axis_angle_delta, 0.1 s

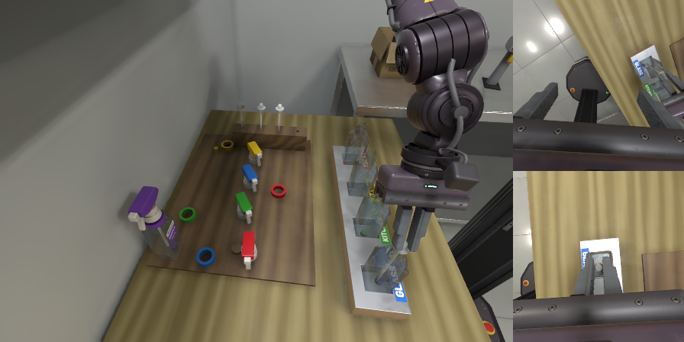R 412 -254 188, 35 25 -90, 57 -82 0, 11. L 441 -51 386, 0 0 -100, 0 -100 0, 110. Base. Camera 723 -284 562, -52 -49 -70, -67 74 -2

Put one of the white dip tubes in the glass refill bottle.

right position: 0.0 0.0 0.0; gripper: 2.6
left position: 0.0 0.0 0.0; rotation: 0.49 -0.87 -0.05 0.1
base: 0.0 0.0 0.0
